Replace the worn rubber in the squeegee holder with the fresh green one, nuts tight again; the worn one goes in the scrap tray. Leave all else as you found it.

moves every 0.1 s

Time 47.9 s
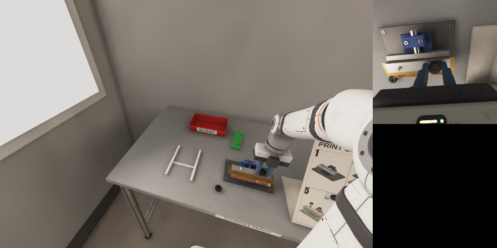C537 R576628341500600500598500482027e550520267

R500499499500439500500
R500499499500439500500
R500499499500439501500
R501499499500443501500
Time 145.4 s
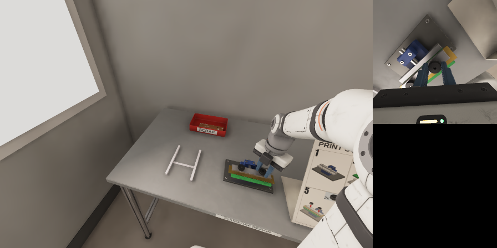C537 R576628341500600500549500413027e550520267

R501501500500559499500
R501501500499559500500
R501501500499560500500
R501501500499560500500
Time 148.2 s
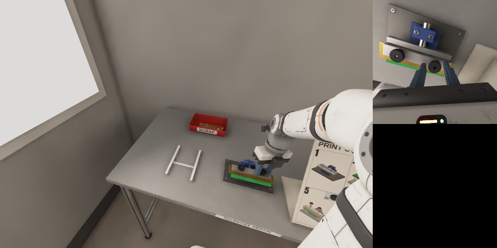C537 R576628341500600500598500522037e550520267

R500500500500441501483
R500500500500463500500
R500500500500490500500
R500500500500523500500
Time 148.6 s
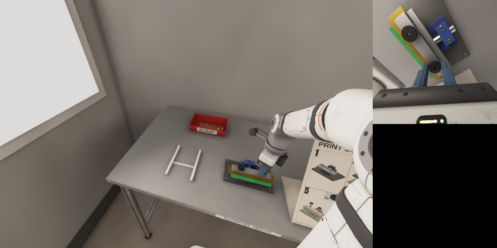C537 R576628341500600500572500569027e550520267

R500500500500549500500
R500500500500561499500
R500500500500563499500
R500500500500563500504
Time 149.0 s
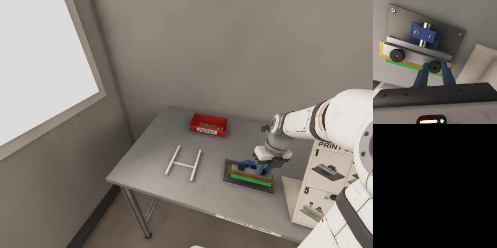C537 R576628341500600500600500500027e550520267

R500500500500564500500
R501500500499563500500
R501500500499563500500
R501500500499563500500
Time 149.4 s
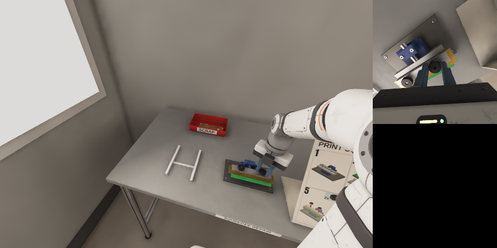C537 R576628341500600500563500422027e550520267

R501500500500564499500
R501500500499563499500
R501500500499563499500
R501500500499563500500
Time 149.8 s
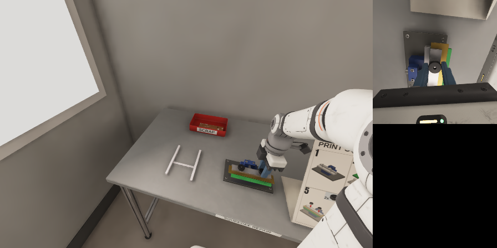C537 R576628341500600500478500402027e550520267

R501500500499563500500
R501500500499563500500
R501500499499564499500
R501500499499564499500
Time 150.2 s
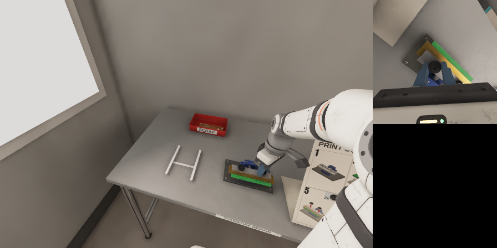C537 R576628341500600500416500446027e550520267

R501500499499559500510
R500500499500537500509
R500500499500510500500
R500499500500477500500
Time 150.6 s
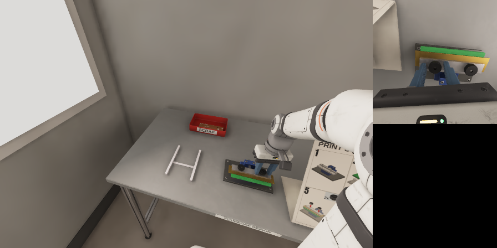C537 R576628340500600501400500508036e550520267

R500500500500452500500
R500500500500439500500
R500500500500437500500
R500500500500437500500
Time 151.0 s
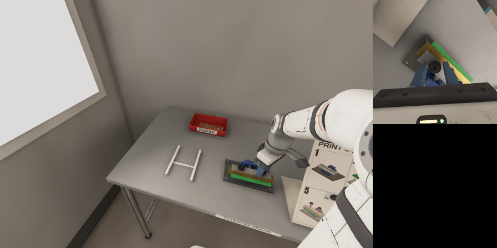C537 R576628341500600500422500437036e550520267

R500500500500436500500
R500500500501436500500
R500499500501437501500
R500500500500437501500
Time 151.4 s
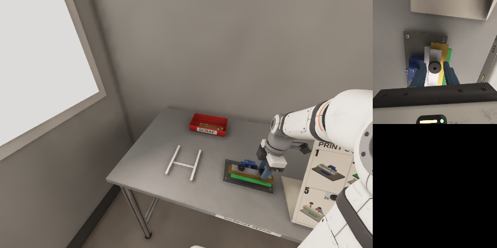C537 R576628341500600500501500400036e550520267

R500500500500437500500
R500500500500437500500
R500499500500437500500
R500500500500437500500
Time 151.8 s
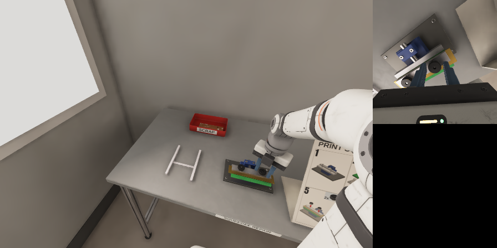C537 R576628341500600500578500438036e550520267

R500500500501437500500
R500500500501437500500
R500500500500437500500
R500500500500437500500
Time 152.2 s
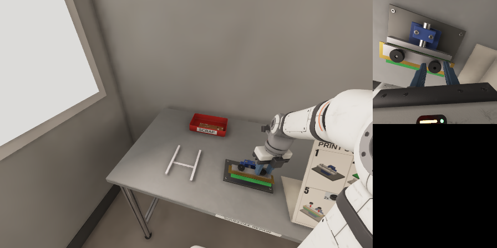C537 R576628341500600500598500522036e550520267

R500500500500441500500
R500499499500461500500
R500500500500484500500
hold
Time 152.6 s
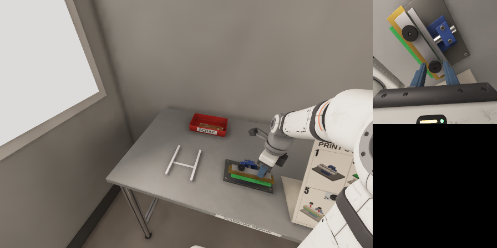C537 R576628341500600500570500571036e550520267

hold
R500500500500501500484
R500500500500506500500
R500500500500526500500
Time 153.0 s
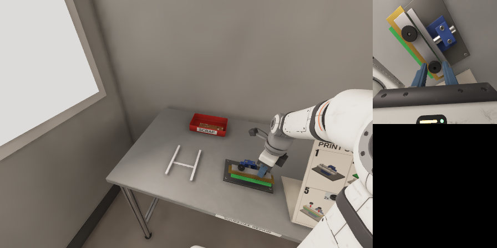C537 R576628341500600500572500569028e550520267

R500500500500548500500
R500500500500561500500
R500499500499563500500
R500499500499563500500
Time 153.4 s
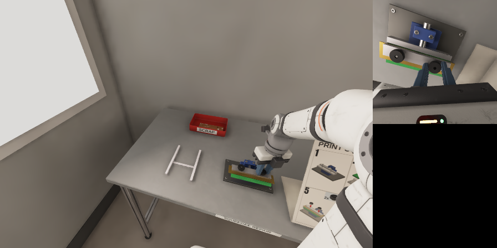C537 R576628341500600500600500500027e550520267

R500500500500563500500
R500500500500564500500
R501500500499564500500
R501500500499563500500
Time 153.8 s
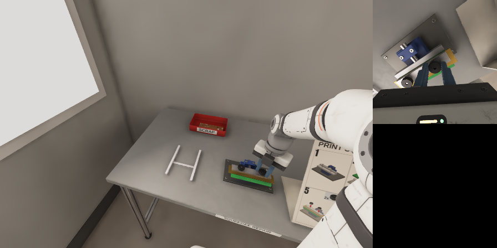C537 R576628341500600500562500422027e550520267

R501500500499563499500
R501500500499563499500
R501500500499563499500
R501500500499563500500
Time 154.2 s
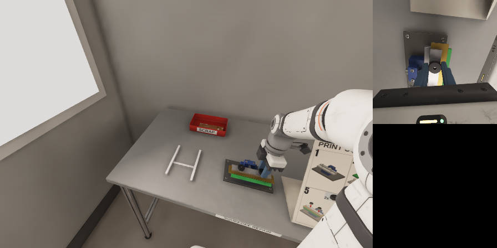C537 R576628341500600500478500402027e550520267

R501500500499563500500
R501500500499564500500
R500500500499564500500
R500500500499563500500
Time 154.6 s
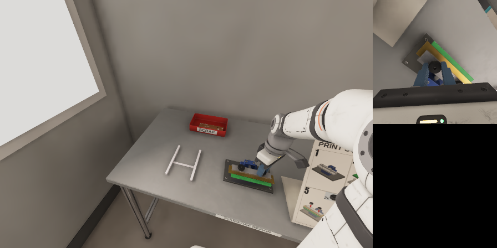C537 R576628341500600500410500456027e550520267

R500500500499559500510
R500499500500537500500
R500499499500510500500
R500500499500477500500
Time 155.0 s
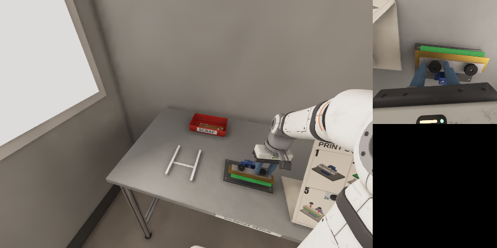C537 R576628341500600500400500508037e550520267

R500500500500452500500
R500500500500439500500
R500500500500437500500
R500500500500437500500
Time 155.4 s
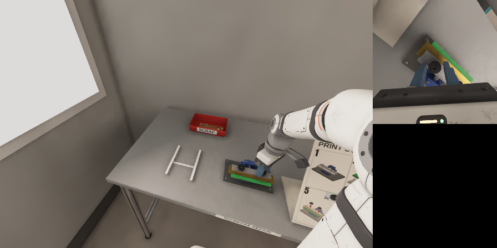C537 R576628341500600500422500437037e550520267

R500500500500437500500
R500500500501436501500
R500500500500436501500
R501500500500437500500
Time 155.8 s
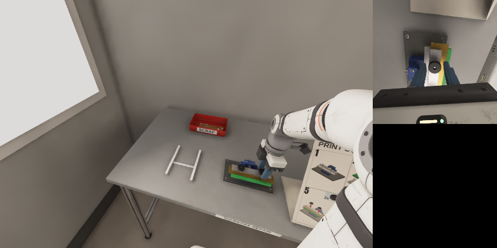C537 R576628341500600500501500400037e550520267

R500500500500437500500
R500499500501437501500
R500500500500437501500
R500500500500437500500
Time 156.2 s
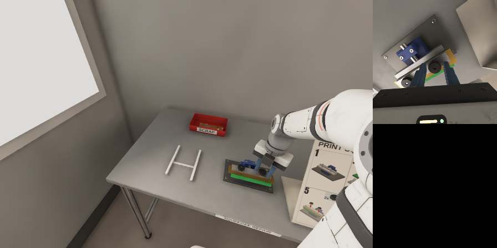C537 R576628341500600500578500438037e550520267

R500500500500437500500
R500499500501437500500
R500500500501437500500
R500500500500437500500
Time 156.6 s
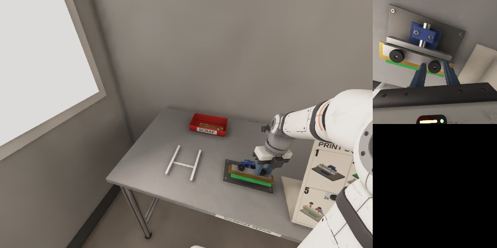C537 R576628341500600500598500522037e550520267

R500500500500441500484
R500500500500462500500
R500500499500490500500
R500500499500523500500
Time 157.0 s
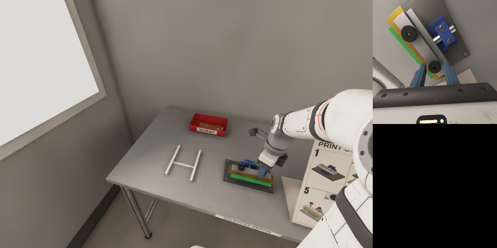C537 R576628341500600500573500569037e550520267

R500500500500548500500
R500500500500561500500
R500500500500563500500
R500500500500563500500
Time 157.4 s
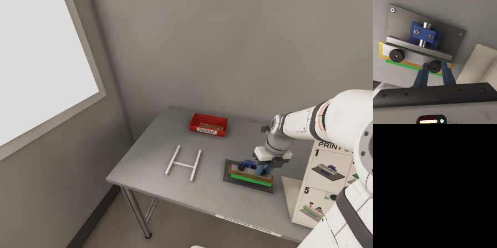C537 R576628340500600500600500500027e550520267

R500500500499563500500
R501500500499563500500
R501500500499563500500
R501500500500564499500
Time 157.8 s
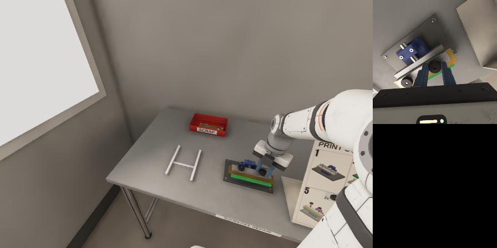C537 R576628341500600500563500422027e550520267

R501500500499564499500
R501500500499563499500
R501500500499563500500
R501500500499563500500
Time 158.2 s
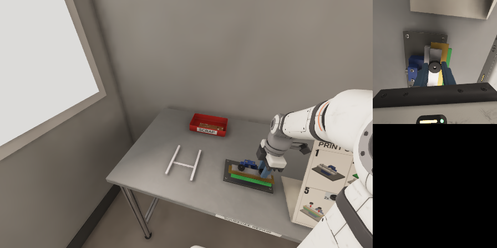C537 R576628341500600500478500402027e550520267

R501500499499563500500
R501500499499563500500
R501500499499563500500
R501500499499563500500
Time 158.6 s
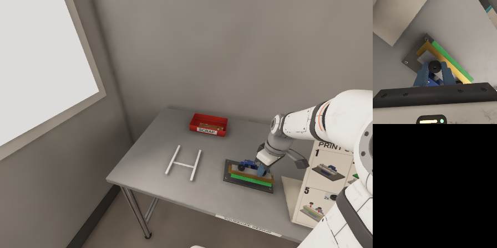C537 R576628341500600501416500446027e550520267

R501500499499559500510
R501500499499538500509
R500500499499510500500
R500500500499477500500
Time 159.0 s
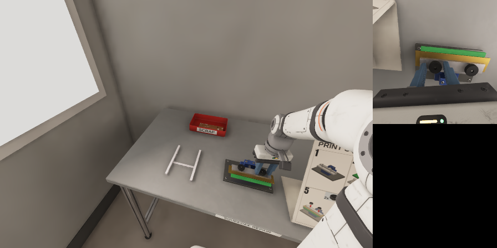C537 R576628341500600500400500508036e550520267

R500500500500452500500
R500499500500439500500
R500499499500437500500
R500500500500437501500
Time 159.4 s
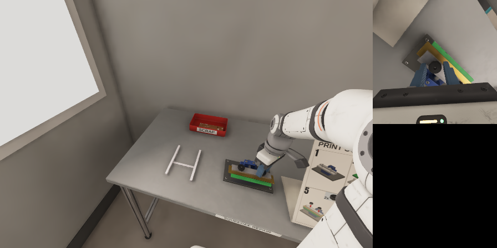C537 R576628341501600500422500437036e550520267

R500500500500437501500
R500500500500437501500
R500500500501436500500
R500500500501437500500
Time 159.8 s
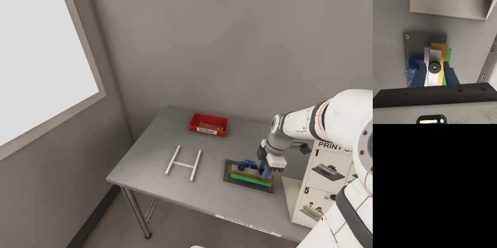C537 R576628341500600500500500400036e550520267

R500500500500437500500
R500500500500437500500
R500500500500437500500
R500500500500437500500
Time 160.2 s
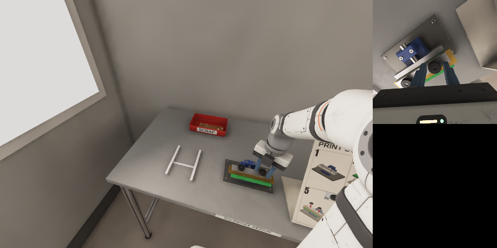C537 R576628341500600500578500437036e550520267

R500499500500436500500
R500500500500436501500
R500500499500437501500
R500500500500437500500
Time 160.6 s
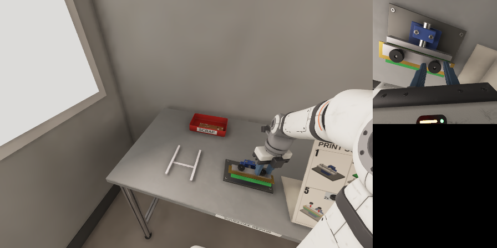C537 R576628341500600500599500511036e550520267

R500500500501441500500
R500500500501462500500
R500500500500485500500
hold
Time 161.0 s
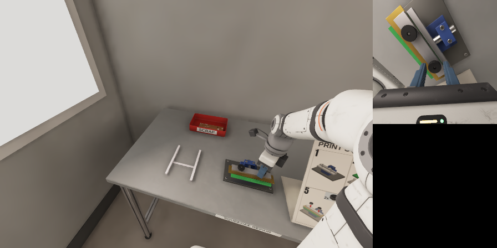C537 R576628341500600500571500571036e550520267

hold
R500499499500501500484
R500499499500506500500
R500500500500526500500
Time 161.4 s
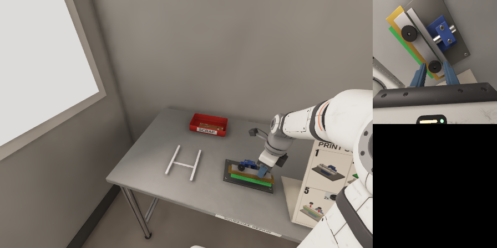C537 R576628340500600500573500569033e550520267

R500500500500548500500
R500500500500561500500
R500500500500563500500
R500500500499563500500
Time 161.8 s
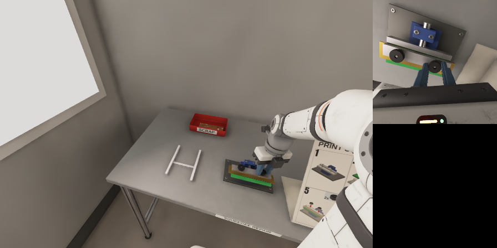C537 R576628341500600500600500500027e550520267

R500500500499563500500
R501500500499563500500
R501500500500563499500
R501500500499564499500
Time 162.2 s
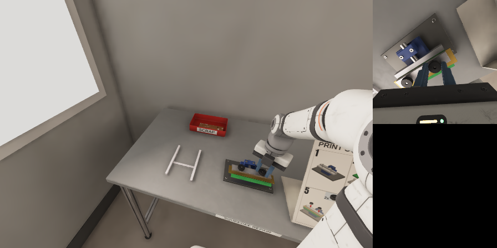C537 R576628341500600500563500422027e550520267

R501500500499564499500
R501500500499563500500
R501500500500563500500
R501500500499563499500
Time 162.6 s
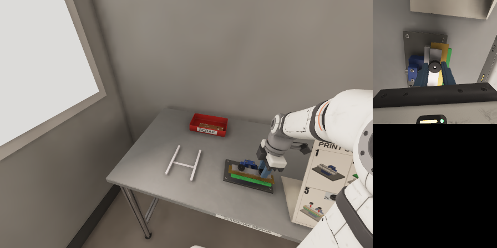C537 R576628341500600500478500402027e550520267

R501500499499563499500
R501500499499563500500
R501501499500563500500
R501500499499563500500
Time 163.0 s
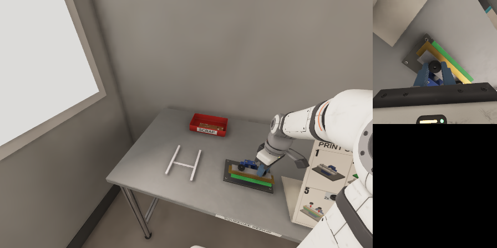C537 R576628341500600500410500456027e550520267

R501500499499559500510
R501500499499538500500
R500500499500510500500
R499500500500477500500
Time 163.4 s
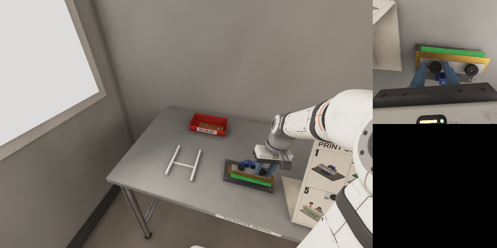C537 R576628341500600500400500508037e550520267

R500500500500452500500
R500500500500439500500
R500500500501437500500
R500500500501437500500
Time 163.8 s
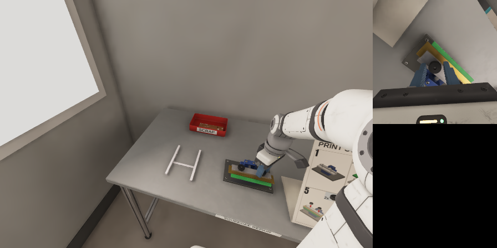C537 R576628341500600500422500437037e550520267

R500500500500437500500
R500500500500436500500
R500500500500436501500
R500500500500437501500
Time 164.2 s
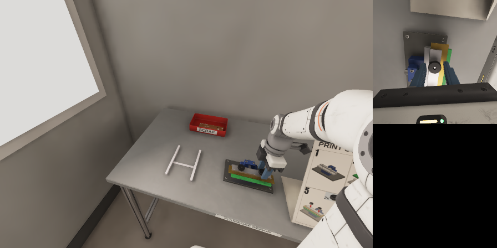C537 R576628340500600500501500400037e550520267

R500500500500437500500
R500500500500437500500
R500499500500437500500
R500500500500437500500
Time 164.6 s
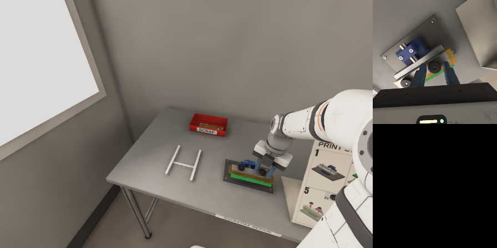C537 R576628341500600500571500429037e550520267

R500500500501437500500
R500500500500437501500
R500500500500437501500
R500500500500437500500
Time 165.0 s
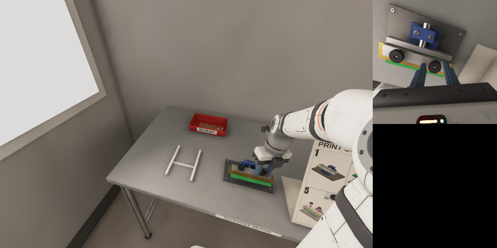C537 R576629341500600500598500522037e550520267

R500500499501441500484
R500499500500462500500
R500500500500490500500
R500500500500523500500
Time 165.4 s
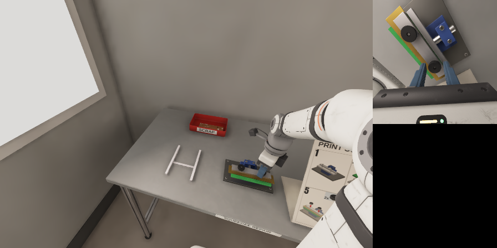C537 R576628341500600500573500569037e550520267

R500500500500548500500
R500500500500561500500
R500500500499563500500
R500500500499563500500
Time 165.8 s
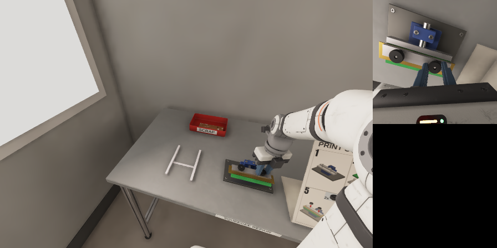C537 R576629341500600500600500500027e550520267

R500500500499563500500
R501500500500563499500
R501500500500563499500
R501500500500563500500
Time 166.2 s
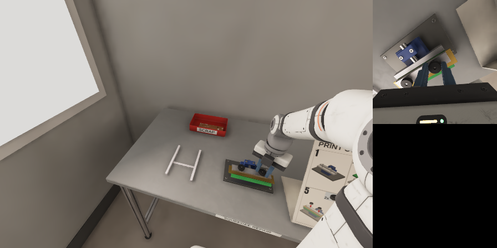C537 R576629341500600500563500422027e550520267

R501500500500564500500
R501500500499564500500
R501500500499563500500
R501500500499563499500
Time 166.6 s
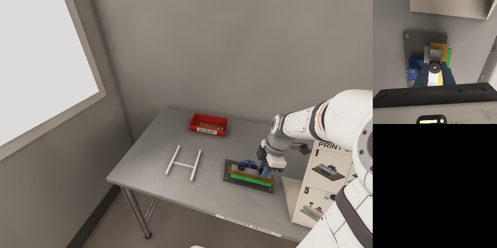C537 R576629341499600500478500402027e550520267

R501499500499563499500
R500499500499563499500
R500500500500563500500
R500500500500563500500
